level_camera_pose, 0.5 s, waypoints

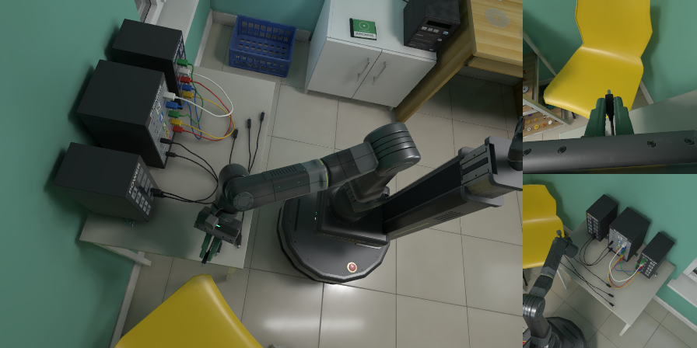R -45 886 109, -29 65 -70, -92 0 39, 11. Base. Camera 1754, 11 93 36, 99 -11 0
R489722277471565430408500539011 B500500500

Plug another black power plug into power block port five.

R490713281465564432411500546000
